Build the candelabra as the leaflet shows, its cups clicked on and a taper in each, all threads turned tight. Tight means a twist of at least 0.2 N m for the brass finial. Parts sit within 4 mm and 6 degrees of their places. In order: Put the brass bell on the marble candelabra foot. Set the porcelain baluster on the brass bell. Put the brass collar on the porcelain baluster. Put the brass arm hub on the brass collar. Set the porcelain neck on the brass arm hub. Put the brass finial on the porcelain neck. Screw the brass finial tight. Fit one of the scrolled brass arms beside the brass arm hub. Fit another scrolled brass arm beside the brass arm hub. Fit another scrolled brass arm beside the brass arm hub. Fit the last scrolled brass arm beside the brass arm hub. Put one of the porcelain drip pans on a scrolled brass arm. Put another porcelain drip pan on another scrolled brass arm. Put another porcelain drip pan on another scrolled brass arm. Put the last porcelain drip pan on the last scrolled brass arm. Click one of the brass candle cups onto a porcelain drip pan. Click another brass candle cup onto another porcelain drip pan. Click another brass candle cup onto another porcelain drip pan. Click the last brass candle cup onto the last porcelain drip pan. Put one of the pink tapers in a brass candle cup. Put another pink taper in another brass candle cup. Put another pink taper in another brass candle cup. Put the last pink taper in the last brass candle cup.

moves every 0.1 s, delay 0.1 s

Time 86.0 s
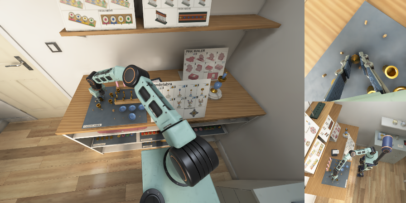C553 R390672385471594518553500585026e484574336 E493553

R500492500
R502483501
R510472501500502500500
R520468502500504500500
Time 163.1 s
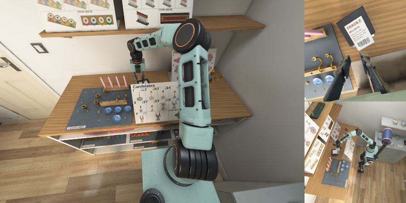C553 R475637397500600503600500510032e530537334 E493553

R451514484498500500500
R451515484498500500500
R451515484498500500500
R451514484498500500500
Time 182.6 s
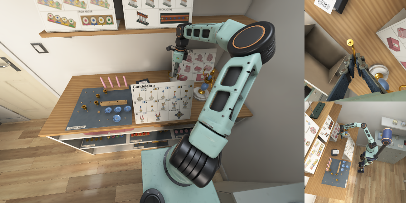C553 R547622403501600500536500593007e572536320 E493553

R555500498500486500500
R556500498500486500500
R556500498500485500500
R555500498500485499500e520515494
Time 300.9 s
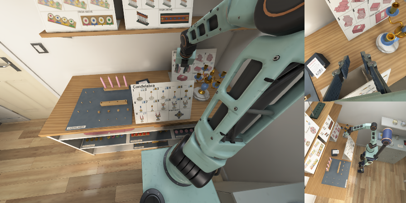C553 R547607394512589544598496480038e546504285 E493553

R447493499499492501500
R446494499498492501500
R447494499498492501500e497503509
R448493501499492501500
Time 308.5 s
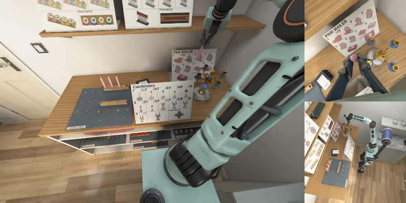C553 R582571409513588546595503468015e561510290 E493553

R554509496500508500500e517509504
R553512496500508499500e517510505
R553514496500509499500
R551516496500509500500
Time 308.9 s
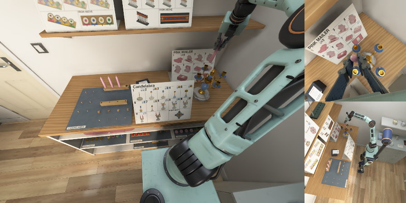C553 R605575407518588543590503457015e569514292 E493553

R550519496500508500500
R550521495500508500500
R547521495500508500500
R539517496500506499500
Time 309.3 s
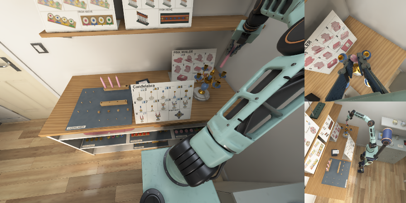C553 R627584405523589540584503446015e577520295 E493553

R528512498500504499500
R514506499
R504501500
hold
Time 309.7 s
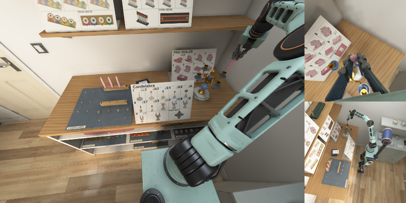C553 R638588404525589539581503441015e582525298 E493553

R499500500500501500500
Re503501498
R500500500
hold
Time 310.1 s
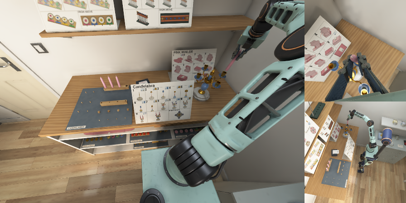C553 R637589404526589539581503441015e583525297 E493553

R500501500
R500506500
R500511501
R500512501501500500500
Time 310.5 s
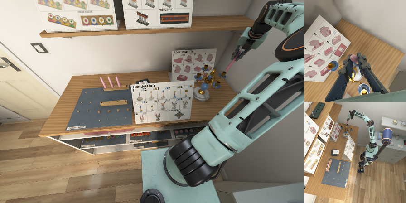C553 R638590404525589539580503441015e583526297 E493553

R500509500
R500507499
R500506500
hold
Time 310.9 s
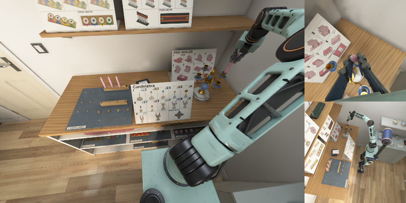C553 R638594404525588540581503441015e583526297 E493553

hold
hold
hold
R499506500
R499512500
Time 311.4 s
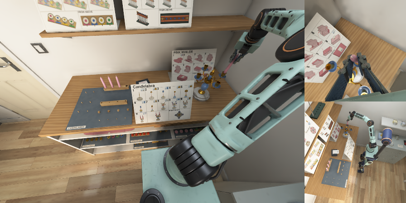C553 R638595405525588539581503441015e584526297 E493553

R499511500
R500505500500500500516
R500502499
hold
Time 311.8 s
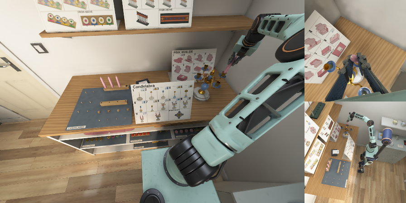C553 R637599405526588540580503441017e584526297 E493553

R500500500
hold
hold
R493492491
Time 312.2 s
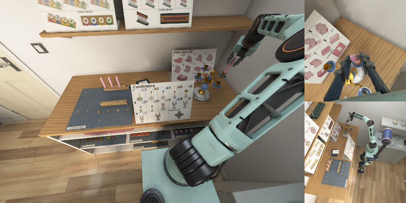C553 R637599404526588539580503441031e584526297 E493553

R485485482500499500506
R471485481500497500500
R460493485500495500500
R451501492499494500500
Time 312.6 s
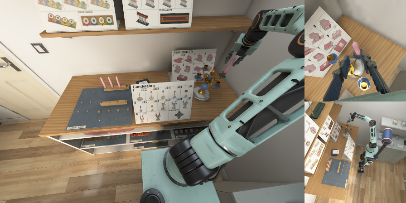C553 R628594398525588541582503443037e579519291 E493553

R447506496499493500500e481486489
R447508498500493500500
R447508498500493501500
R446508498499492501500
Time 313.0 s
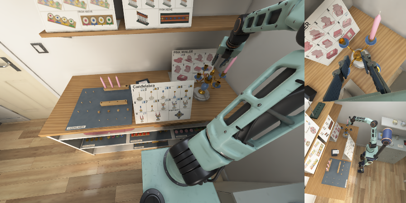C553 R605596396521588543587502452037e569511285 E493553

R446508499499492500500
R447508498500493500500
R446508498500492500500
R448508498500492500500e487495497
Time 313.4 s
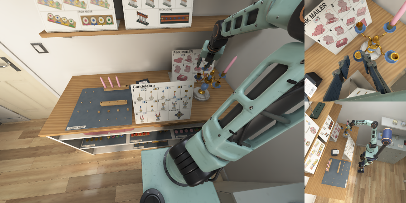C553 R582600395517588545592502462037e559507283 E493553

R446509498500492501500
R447508498500493501500
R445508498500493500500
R446508498500492500500
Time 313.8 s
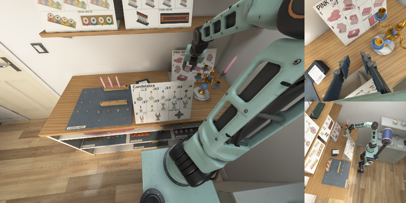C553 R558604394512588547596502472037e552504282 E493553

R447508497500492500500
R447508497500492500500
R446507497500492500500e493501507
R446507497500493501500
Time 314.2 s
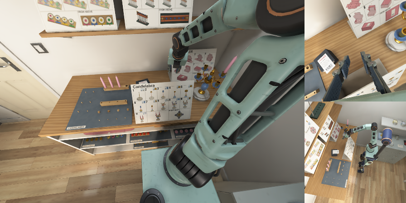C553 R535607393507587548599501484037e546503284 E493553

R448506497500493501500
R446505497500492500500
R446505496500492500500
R446506497500493500500
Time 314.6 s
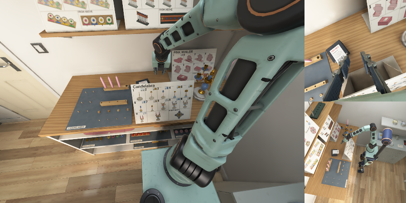C553 R511610392502587549600501495037e542504288 E493553

R447506498500493501500e493506519
R446508500500492501500e493508523
R447510502500492500500e490511526
R448512506501492500500e487514529
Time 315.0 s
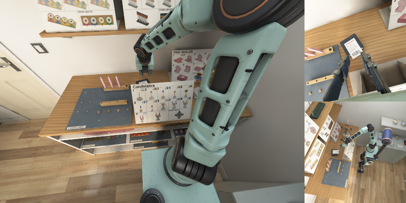C553 R488613392496587548600501506037e538507296 E493553

R448515509501492500500
R452518512500492500500
R453520515500492501500
R455521519501492501500
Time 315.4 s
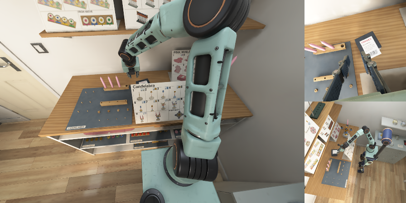C553 R466620396491588548598500518037e531514311 E493553

R456523520501492500500
R457524521501493500500e479532531
R457524522501493501500
R459524522501492501500
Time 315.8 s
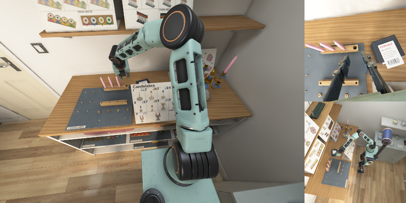C553 R446630405486588546596500529037e521527325 E493553

R459522521502492501500
R467518518502494501500
R477513513501496500500
R489506507
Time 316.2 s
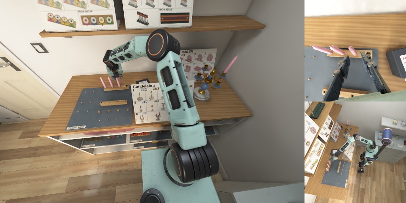C553 R430639413481587545592500538037e511543335 E493553

R497501503501499501500
hold
hold
hold
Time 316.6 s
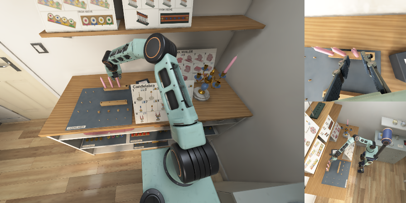C553 R428640414480587546592500540037e508546336 E493553

R500500500
R499505503
R496515508
R495521511
R495520512
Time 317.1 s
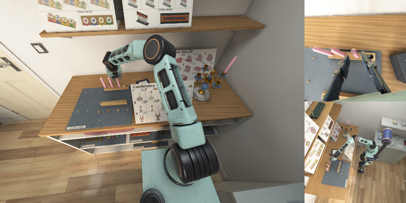C553 R427643416480587546592500540037e507548338 E493553

R496517510e495518507
R496514508e496516506
R498510506
hold
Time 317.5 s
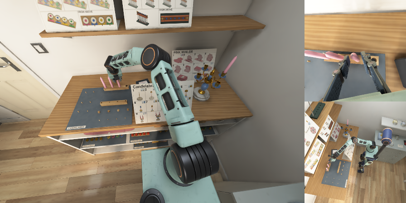C553 R425651420480587546592500540037e504556340 E493553

hold
hold
R500500500500500500471
hold
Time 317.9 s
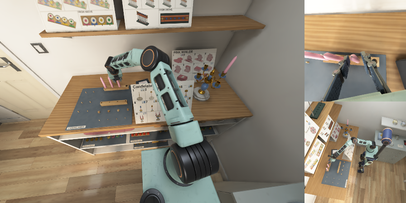C553 R425652421480587546592500540037e504557341 E493553

hold
hold
hold
hold
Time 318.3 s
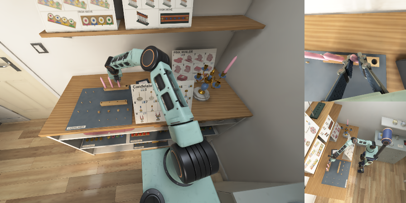C553 R425652421480587546592500540016e504557341 E493553

hold
hold
R500492500
R500482500
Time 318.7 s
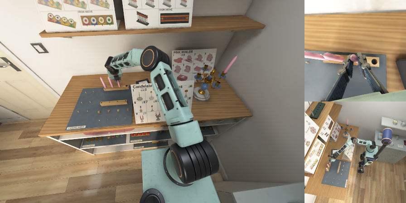C553 R425652421480587546592500540015e504557341 E493553

R501472500
R504466500
R519466499500503500500
R537471498500505500500
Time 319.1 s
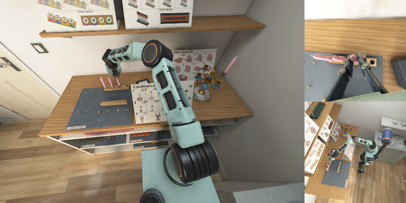C553 R427639421480587546592500539015e506552339 E493553

R546473499499506500500e532471491
R548475499499507499500e532475491
R547476498499507499500
R548475498499507499500
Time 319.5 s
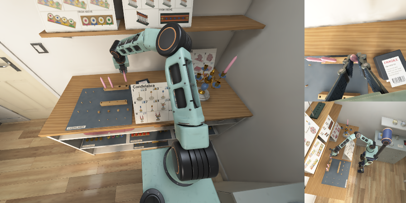C553 R447627420485586548595500530015e519539334 E493553

R549475498499507499500
R547476498499506500500
R548475499499507500500
R549475499499507499500e525484482
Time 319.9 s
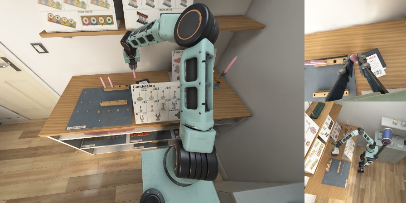C553 R468616419490587549598500520015e531527326 E493553

R548476498499507499500
R549475499499507499500
R548475498499507500500
R548476499499507500500
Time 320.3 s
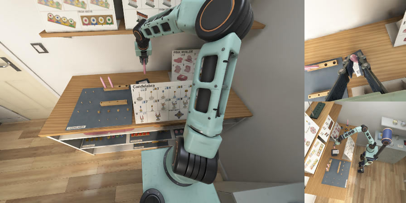C553 R489605418496587549600499510015e540520317 E493553

R549476499500507499500e518489481
R548476498500507499500
R548476499499507499500
R550477500499507500500
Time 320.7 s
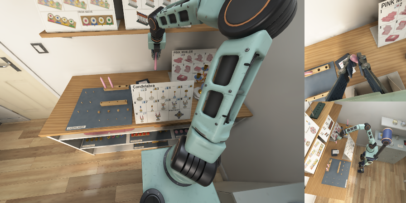C553 R511595417501587549600499499015e548515308 E493553

R551481500499507500500
R553483501500507499500
R553487503500507499500e514500492
R553492505500507500500e516504497
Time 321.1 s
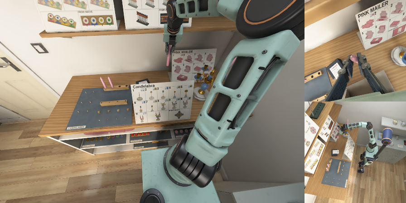C553 R533586417506588548599499489015e553512302 E493553

R555496507500507500500e516506500
R554500507500507499500e515507503
R553503508500507499500
R554504508499507499500
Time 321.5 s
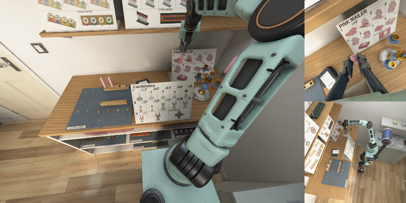C553 R556585420511588546598499479015e560514301 E493553

R554504508500507499500
R553504508500507499500
R553504508500506500500
R554504509500507500500e519518511
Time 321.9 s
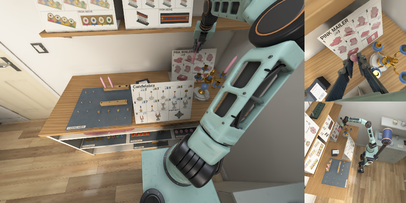C553 R580587424516588544595498469015e567519305 E493553

R554504508500507499500
R551503508500507499500
R541502506500505499500
R530502505500504499500
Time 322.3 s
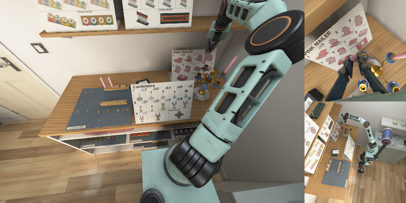C553 R603588427520589541592498460015e574528311 E493553

R516501502
hold
R500499500
hold
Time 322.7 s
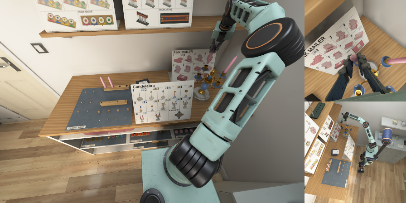C553 R609589428522589541590497458015e576532313 E493553

R500502500
R500506500
R499510500
R499511500499500499500
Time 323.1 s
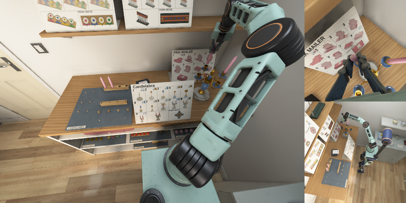C553 R609590428522589541590497458015e576532313 E493553

R500508500
R500507500
R500506499
R500503499
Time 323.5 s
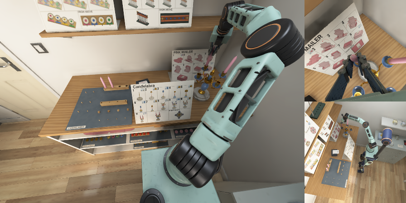C553 R609594428523589540590496458015e576532314 E493553

hold
R500500500
hold
R500501500
R500506500
R500511500
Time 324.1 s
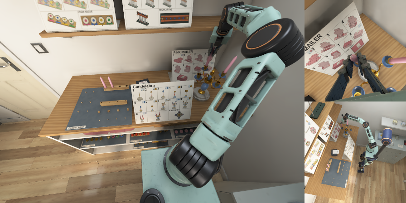C553 R609595428523589540590496458015e576532313 E493553

R500510500
R500506500500500500516
hold
hold
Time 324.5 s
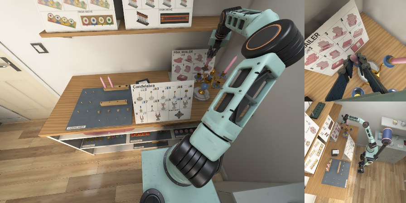C553 R609599428523589540590496457018e577532313 E493553

hold
hold
hold
R494492490
R487484480500499500506e498480478
